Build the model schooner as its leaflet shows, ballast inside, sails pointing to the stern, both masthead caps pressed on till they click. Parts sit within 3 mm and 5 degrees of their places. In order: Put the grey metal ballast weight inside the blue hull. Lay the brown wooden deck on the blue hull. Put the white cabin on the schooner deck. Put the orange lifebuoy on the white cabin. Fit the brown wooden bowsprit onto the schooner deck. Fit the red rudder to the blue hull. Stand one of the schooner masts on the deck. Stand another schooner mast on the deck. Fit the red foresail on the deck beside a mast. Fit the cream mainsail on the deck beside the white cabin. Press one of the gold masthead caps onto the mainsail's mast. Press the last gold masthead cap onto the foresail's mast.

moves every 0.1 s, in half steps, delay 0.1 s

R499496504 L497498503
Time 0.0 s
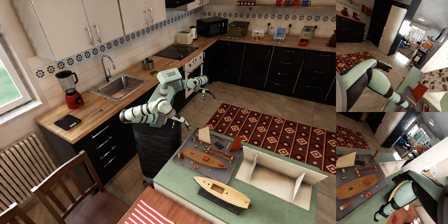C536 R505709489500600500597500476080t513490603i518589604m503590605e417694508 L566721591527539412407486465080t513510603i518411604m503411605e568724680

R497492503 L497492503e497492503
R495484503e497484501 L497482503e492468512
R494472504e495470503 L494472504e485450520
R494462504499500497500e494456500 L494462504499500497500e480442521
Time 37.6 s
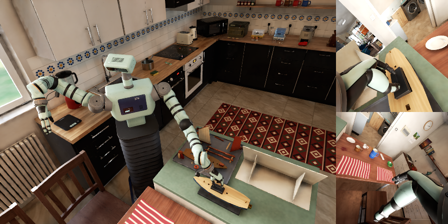C536 R336659446500600500529500404080t513490603i518589604m503590605e303637533 L553767423503600492408506538010t511473604i520437607m505464562e515720510

L499502502
L499504502
L499508504
L501508504
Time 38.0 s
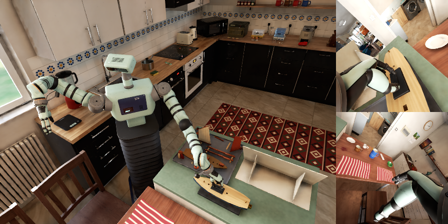C536 R336659446500600500529500404080t513490603i518589604m503590605e303637533 L553770423504600492408506538010t511473604i520437607m505464562e513720508

L501504503
L499502502
L499500502
L501498503
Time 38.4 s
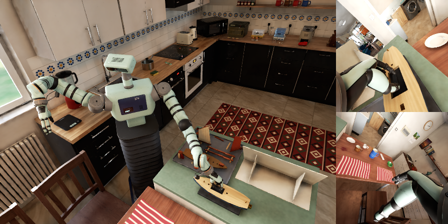C536 R336659446500600500529500404080t513490603i518589604m503590605e303637533 L553772423504600492408506538010t511473604i520437607m505464562e513720508

hold
hold
L504496501t501501500i499510499
L506496500t500501500i499503500
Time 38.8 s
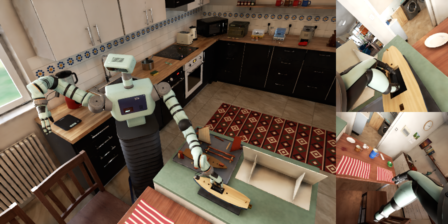C536 R336659446500600500529500404080t513490603i518589604m503590605e303637533 L553772423504600492408506538010t511473604i520437607m505464562e513720508

Li500499500
Li501497500
Lt501499500i501496500
L503496503t501500500i501496500
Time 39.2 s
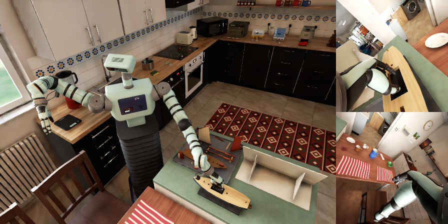C536 R336659446500600500529500404080t513490603i518589604m503590605e303637533 L554772422504600492408506538014t511477605i520436607m505464562e513718507

L503492503t501505499i500495499
L501486503t501508499i496499499
L501478503i496503499
L501468503t501503500i495504499
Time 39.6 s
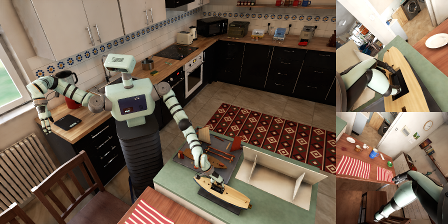C536 R336659446500600500529500404080t513490603i518589604m503590605e303637533 L554770422504600492408506538022t512483604i518433607m505464562e513719508

L501464504i497504499
L499464504i497502499
L499474502
L501482503
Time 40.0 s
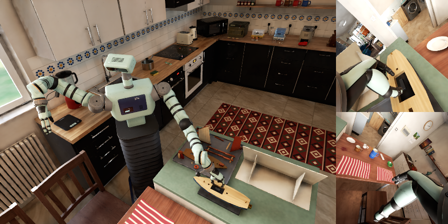C536 R336659446500600500529500404080t513490603i518589604m503590605e303637533 L554763422504600492408506538021t512484604i514437605m505464562e515719508

hold
hold
hold
Lt500501500i500499500
Lt500506501i501492501m499499509
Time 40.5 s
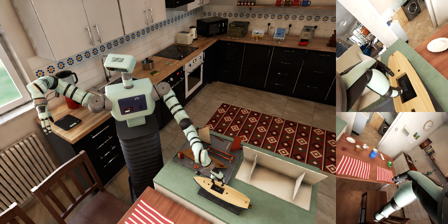C536 R336659446500600500529500404080t513490603i518589604m503590605e303637533 L554762422504600492408506538021t512484604i513437605m505464562e515719508

Lt500515501i503484501m499491527
Lt500521499i506478499m499467539
Lt501520498i504485499m501450531
Li504492499m501462515
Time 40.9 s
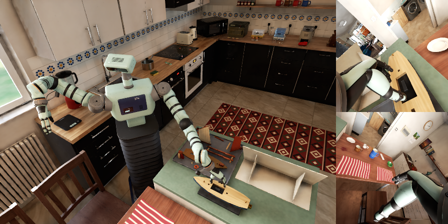C536 R336659446500600500529500404080t513490603i518589604m503590605e303637533 L554762423504600492408506538067t512504605i518415605m504435603e515719508

Li502496499m501479502
Lm501490499
hold
hold
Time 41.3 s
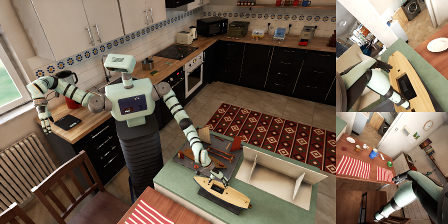C536 R336659446500600500529500404080t513490603i518589604m503590605e303637533 L554762422504600492408506538080t513510603i520412605m506411605e515719508

L497496508500504500500t500495501i500506501m500507500e508502507
L494496513498508499500t500489501i500511500m500513500e514514522
L488494521496516499500t499486501i500511500m500513500
L481496532494526498500t499488500i500507499m500510500
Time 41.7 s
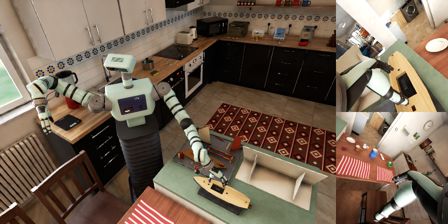C536 R336659446500600500529500404080t513490603i518589604m503590605e303637533 L552761425504599491411508544065t513500605i520423606m506422605e517722513

L475496542493536496500t500496500
L473496550493542496500i501500500m500501500
L471498554493546496500t500493500i500504500m500503500
L471502555496548494500t500498500i500501500m500501500
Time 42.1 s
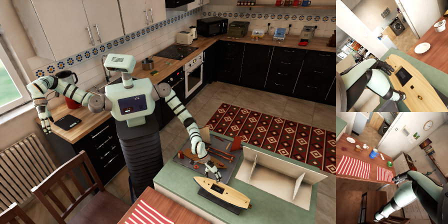C536 R336659446500600500529500404080t513490603i518589604m503590605e303637533 L546761434504599484428514568055t513495605i520426606m506427605e524732531

L470504557496548494500t500496500i500501500m500503500
L469506555497548495500t500501500i500501500m499500500
L471508554499548496500
L473508554499550496500m500499500
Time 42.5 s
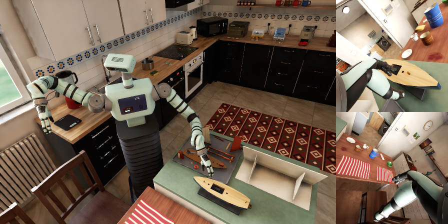C536 R336659446500600500529500404080t513490603i518589604m503590605e303637533 L540763446503598481458519589051t513492605i520428606m505429605e532733549

L471508554501550496500
L472510552503548499500
L475510549504548499500
L476510547507548498500
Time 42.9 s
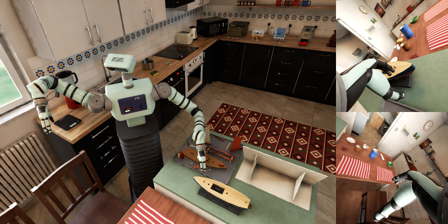C536 R336659446500600500529500404080t513490603i518589604m503590605e303637533 L533765457499598482494518598052t513493605i520428606m505428605e539727561

L478510545507548498500
L479510544507548498500
L481508542509548499500
L483506538509548499500
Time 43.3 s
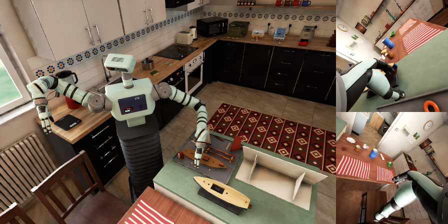C536 R336659446500600500529500404080t513490603i518589604m503590605e303637533 L528768467497599488529512595052t513493605i520428606m505428605e545719565

L487504533511548499500
L492504529512548502500
L495502526510548501500
L495500526511548499500
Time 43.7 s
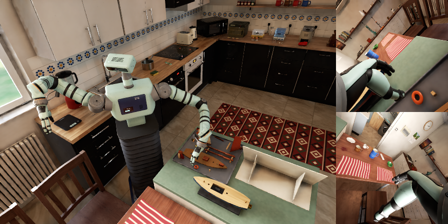C536 R336659446500600500529500404080t513490603i518589604m503590605e303637533 L526770474494600497561505579052t513493605i520428606m505428605e546715563

L499498523513548500500
L504498520513546498500
L506498519513546498500
L509498518513548500500
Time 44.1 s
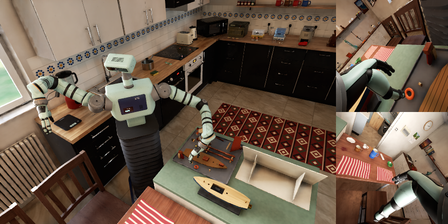C536 R336659446500600500529500404080t513490603i518589604m503590605e303637533 L526770479496600508585499553052t513493605i520428606m505428605e547714556

L514498515513548500500
L516498514511546498500
L518498515511546498500
L521498513513546498500
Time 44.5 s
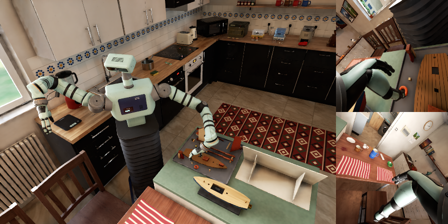C536 R336659446500600500529500404080t513490603i518589604m503590605e303637533 L529771482501599516597496523052t513493605i520428606m505428605e546713549

L523496512514546496500
L525496513512546496500
L527494513511548498500
L530494512511546498500
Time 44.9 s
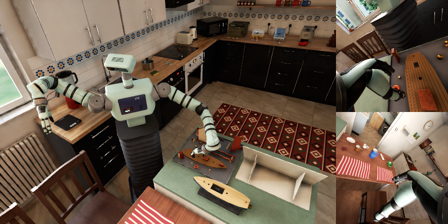C536 R336659446500600500529500404080t513490603i518589604m503590605e303637533 L535771485509597523599494488052t513493605i520428606m505428605e544711539

L530492512511544498500
L528492512511542498500
L526498511509536499500
L522506510507528498500
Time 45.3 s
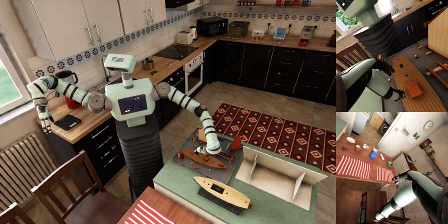C536 R336659446500600500529500404080t513490603i518589604m503590605e303637533 L542770488518595526588496453052t513493605i520428606m505428605e541708530

L517518512505518497500
L513526513503508499500
L507522511
L504514508
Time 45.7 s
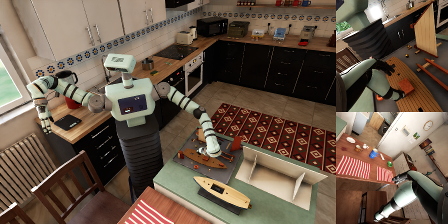C536 R336659446500600500529500404080t513490603i518589604m503590605e303637533 L545775490521594527584497446052t513493605i520428606m505428605e539711529

hold
hold
L499496502500502500500
hold
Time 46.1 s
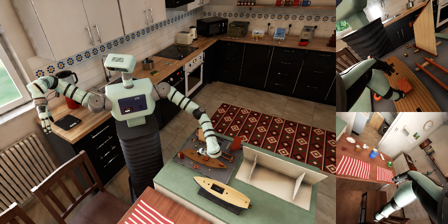C536 R336659446500600500529500404080t513490603i518589604m503590605e303637533 L545776490521594527584497445052t513493605i520428606m505428605e539711529

hold
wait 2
L500498500
hold
hold
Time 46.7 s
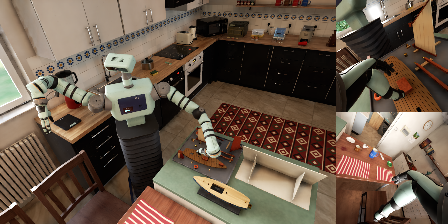C536 R336659446500600500529500404080t513490603i518589604m503590605e303637533 L545776490521594527584497445052t513493605i520428606m505428605e539711529

hold
L501504503
L504512506
L506522508
L508530509501498498500
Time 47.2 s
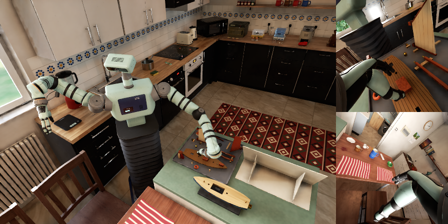C536 R336659446500600500529500404080t513490603i518589604m503590605e303637533 L546778490521594527584497445052t513493605i520428606m505428605e538712529

L508528509
L506524508
L504516508
L503508505
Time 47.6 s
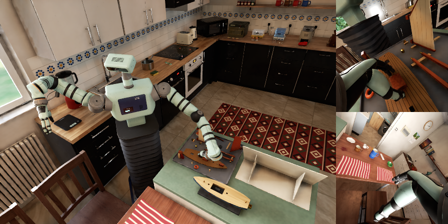C536 R336659446500600500529500404080t513490603i518589604m503590605e303637533 L547785492522594528584497446052t513493605i520428606m505428605e535716527

hold
L499498502
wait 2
Lt502488500i498512500m498510501
Lt502487500
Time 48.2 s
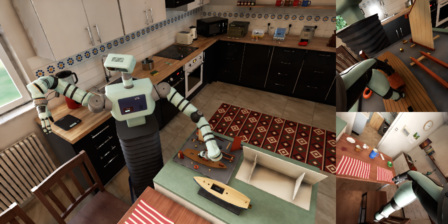C536 R336659446500600500529500404080t513490603i518589604m503590605e303637533 L547786492522594528584496446051t513492605i520429606m505429605e535717527

Li498511500m499510500
Lt501492499i499509499m499511498
L501498503t501487498i499513498m499512498
Lt502484498m500512497
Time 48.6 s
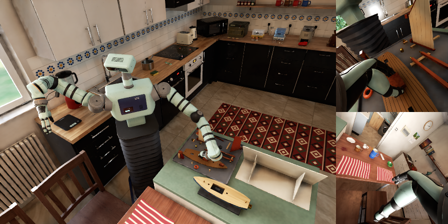C536 R336659446500600500529500404080t513490603i518589604m503590605e303637533 L547785492522594528584496446036t514486605i518437606m503437606e535717527

Lt501482497i500509498m501513496
Lm501513495
Lm501514494
hold
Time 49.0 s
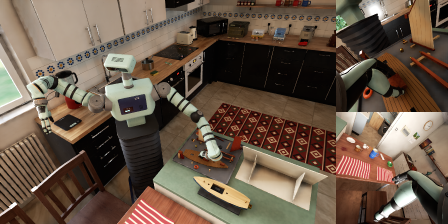C536 R336659446500600500529500404080t513490603i518589604m503590605e303637533 L547786492522594528584496446034t515488605i518440606m503441606e535717527

hold
L499492502
L499484502
L499472502
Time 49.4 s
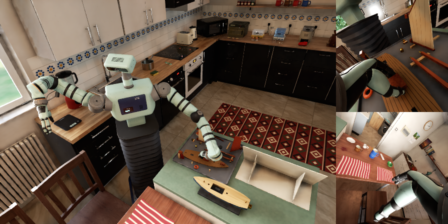C536 R336659446500600500529500404080t513490603i518589604m503590605e303637533 L547785492522594528584496446034t516488605i518440606m503442605e536716528

L499464502
L499462497499490502500
L498466493497476501500
L497476490497466501500
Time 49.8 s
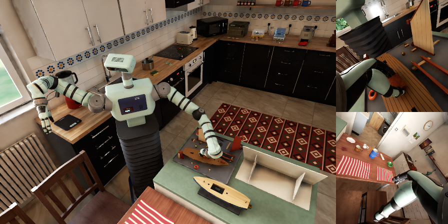C536 R336659446500600500529500404080t513490603i518589604m503590605e303637533 L547778491520594528587496451034t516488605i518440606m503442605e539712530

L496486488497462501500
L496490486497456501500
L494490485495452503500
L495488484495452503500
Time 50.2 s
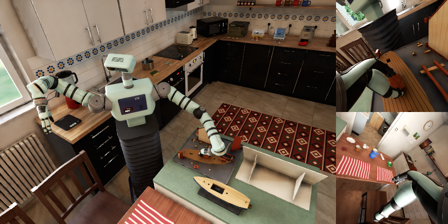C536 R336659446500600500529500404080t513490603i518589604m503590605e303637533 L546775488511594531598496479035t510489605i518442605m504440606e540711531

L493486483497452503500t507480497
L491480482495448503500t510480497i500504499m499513495
L493474483495450503500t507482498i499507499m500503499
L493470483497454503500t501494499m500501500
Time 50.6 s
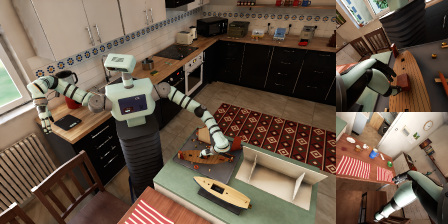C536 R336659446500600500529500404080t513490603i518589604m503590605e303637533 L544772484498595530599497516011t515473603i518446604m504452601e543710537

L494468481497454503500m500501500
L495478490497470501500
L498490499
hold
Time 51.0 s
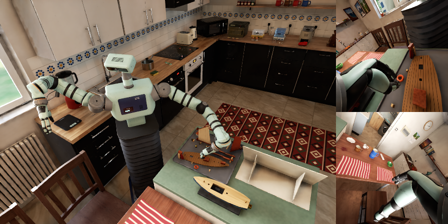C536 R336659446500600500529500404080t513490603i518589604m503590605e303637533 L543767481489596527591499541007t515469603i517448604m504452602e546708541

L499498502500500500500t498508502i502498500m501494503
L499498502500502500500t498513502i503491501m502486504
L499498504500506500500t498517502i502485501m502482503
L501498504500512500500t499517500i501483500m501482501
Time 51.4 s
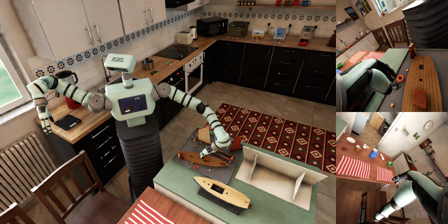C536 R336659446500600500529500404080t513490603i518589604m503590605e303637533 L543767481489596527591499541018t514476604i519445605m505446604e546708541

L502500507501516498500i500489500
L502502507503522499500t500507500
L502502507503530499500
L501504509503534499500
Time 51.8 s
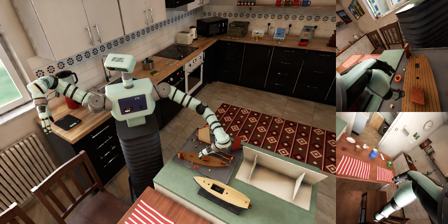C536 R336659446500600500529500404080t513490603i518589604m503590605e303637533 L544768482494595529596498526051t513492604i520429605m506428605e544709536

L501504509503536499500
L501504509503536499500
L502504511503534499500
L501506511503534499500
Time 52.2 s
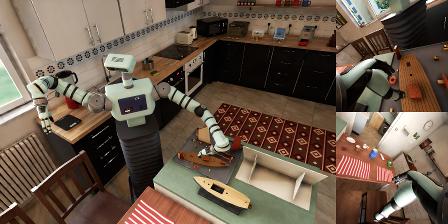C536 R336659446500600500529500404080t513490603i518589604m503590605e303637533 L544770484503595531600497500052t513493605i520429605m506428605e541709531

L501504511503536497500
L501504509503534499500
L503506510503530499500
L501506509503526499500
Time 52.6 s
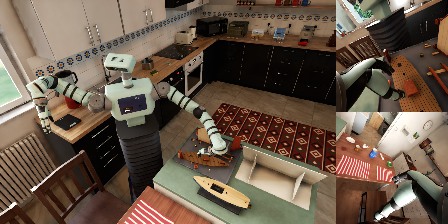C536 R336659446500600500529500404080t513490603i518589604m503590605e303637533 L545772486512594531596497474052t513493605i520429605m506428605e539709527

L501506509503522499500
L503508510501518498500
L503510510501514498500
L502512507500508500500
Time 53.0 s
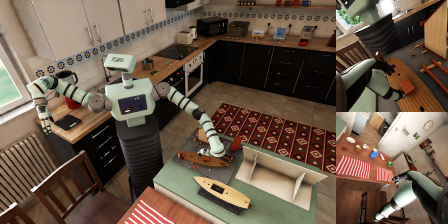C536 R336659446500600500529500404080t513490603i518589604m503590605e303637533 L546774487517594530591496459052t513493605i520429605m506428605e538711527

L502510507
L501506504
hold
hold
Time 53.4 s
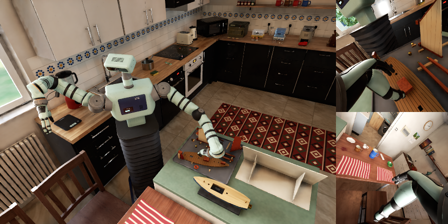C536 R336659446500600500529500404080t513490603i518589604m503590605e303637533 L546776488518594530590496457052t513493605i520429605m506428605e537712527

L501502504
L502510507
L505522510
L506528513
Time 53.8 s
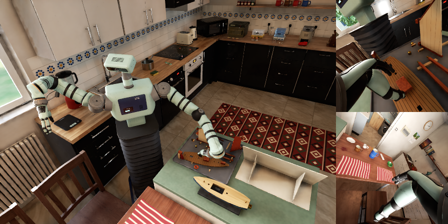C536 R336659446500600500529500404080t513490603i518589604m503590605e303637533 L547778489518594530590496457052t513493605i520429605m506428605e536713526

L505528510
L505524510
L504514508
L503508505
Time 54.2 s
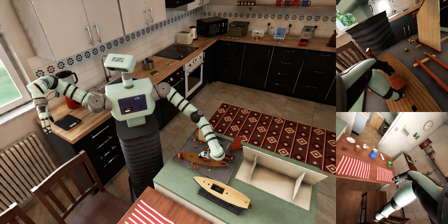C536 R336659446500600500529500404080t513490603i518589604m503590605e303637533 L548785491518594530590497457052t513493605i520429605m506428605e534716526

hold
hold
hold
Lt502487500i498511500m498511500
Lt502486500m498510500
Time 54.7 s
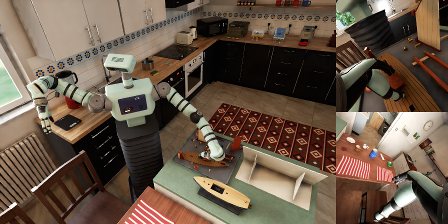C536 R336659446500600500529500404080t513490603i518589604m503590605e303637533 L548785491518594530590496457051t513493605i520429605m505429605e534717525

Li498511500m498510500
Lt501491499i499511499m499508500
Lt501486498i499512499m500510499
Lt501484497i500510498m500511498
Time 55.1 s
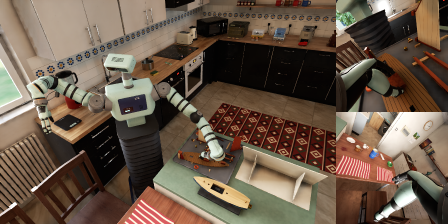C536 R336659446500600500529500404080t513490603i518589604m503590605e303637533 L548785491518594530590496457035t514486605i518438606m503438606e534716525

Li500509499
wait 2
L503494503
L506488506
L510478508
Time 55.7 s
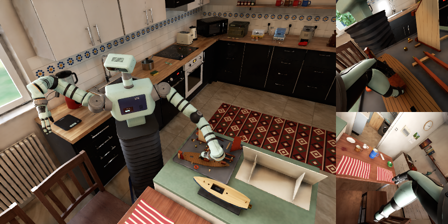C536 R336659446500600500529500404080t513490603i518589604m503590605e303637533 L549785491518594530590496457035t514486605i518438607m503440607e534716526

L514468509
L515454505
L513440500
L511426498
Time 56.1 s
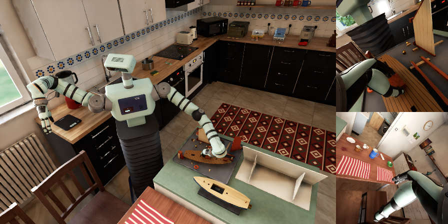C536 R336659446500600500529500404080t513490603i518589604m503590605e303637533 L552777492518594529590496457035t515486605i518438607m503440607e539711529

L509418492500496500500
L499426483500480500500
L489442477498464499500
L479468476496456499500
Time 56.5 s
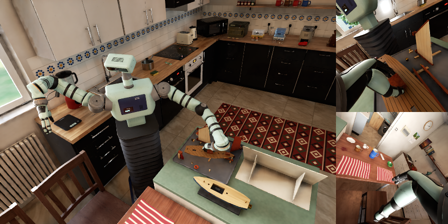C536 R336659446500600500529500404080t513490603i518589604m503590605e303637533 L553761489516594530594495466035t515486605i518438607m503440607e544701530

L472494476496454499500
L470506477494454500500
L472506478494454500500
L474504478494452500500
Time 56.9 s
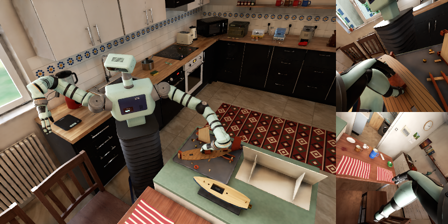C536 R336659446500600500529500404080t513490603i518589604m503590605e303637533 L546760483506595531600494500035t515486605i518438607m503440607e545703534

L474502478494452500500
L476498477494454500500
L479496476495454503500
L479492476495452503500
